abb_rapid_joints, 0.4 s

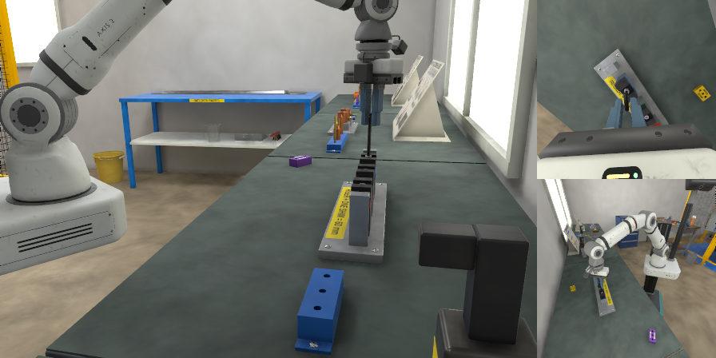R joints 34 41 70 -1 70 -38, 592 -369 178, -2 -1 -100, 7 -100 1, 13. Torso joints 499. Base. Camera -192 -951 323, 63 73 -27, 75 -66 -2
MoveAbsJ [34.4,41.0,69.7,-1.1,70.1,-38.1], vmax, fine, tool0;
g_MoveTo 13.2;
Set_torso [499.2];
Set_base [0.0,0.0,0.0];

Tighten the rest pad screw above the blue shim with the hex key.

MoveAbsJ [35.1,39.1,72.4,-1.0,69.1,-38.8], vmax, fine, tool0;
g_MoveTo 20.5;
Set_base [-0.1,0.0,0.0];
